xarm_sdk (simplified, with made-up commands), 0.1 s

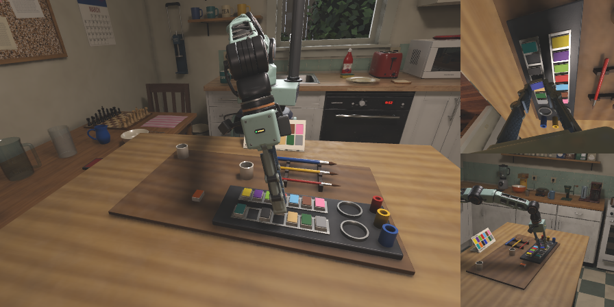R 768 188 77, 17 27 -95, -98 -9 -20, 31. Base. Camera 1168 230 383, -84 -30 -45, -32 95 -4
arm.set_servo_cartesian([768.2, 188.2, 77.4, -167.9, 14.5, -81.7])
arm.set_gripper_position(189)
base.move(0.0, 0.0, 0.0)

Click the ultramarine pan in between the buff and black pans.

arm.set_servo_cartesian([768.2, 188.2, 73.4, -167.9, 14.5, -83.2])
arm.set_gripper_position(6)
base.move(0.0, 0.2, 0.0)
